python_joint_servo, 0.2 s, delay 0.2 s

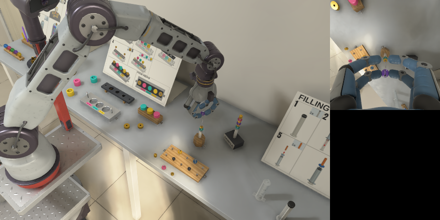R joints -56 35 89 0 56 -10, 633 510 961, 0 1 -100, 42 91 1, 13, tips 18 -15 130, 18 14 131, -18 15 131, -18 -15 131. Torso joints 385. Camera 965 -155 1697, -43 57 -71, 79 62 2
arm.servo_j([-0.978, 0.616, 1.546, 0.006, 0.974, -0.166])
arm.gripper.move(0.013)
arm.move_thumb(0.018, -0.015, 0.130)
arm.move_index(0.018, 0.014, 0.131)
arm.move_middle(-0.018, 0.015, 0.131)
arm.move_ring(-0.018, -0.015, 0.131)
torso.move(0.385)

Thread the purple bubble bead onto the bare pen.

arm.servo_j([-0.972, 0.620, 1.540, 0.004, 0.975, -0.173])
arm.move_thumb(0.018, -0.014, 0.130)
arm.move_index(0.018, 0.015, 0.131)
arm.move_middle(-0.018, 0.013, 0.130)
arm.move_ring(-0.018, -0.014, 0.130)
